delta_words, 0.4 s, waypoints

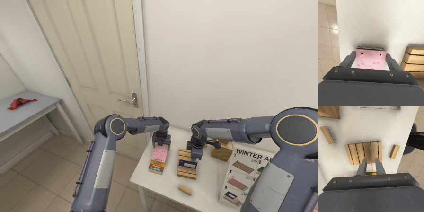R 184 630 363, 0 100 0, -20 0 -98, 26. L 16 736 495, 0 100 0, 97 0 -25, 89. Base. Camera 774, 0 61 79, 100 0 0

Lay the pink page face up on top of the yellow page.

L left 1 down 6 close 19 B500500500
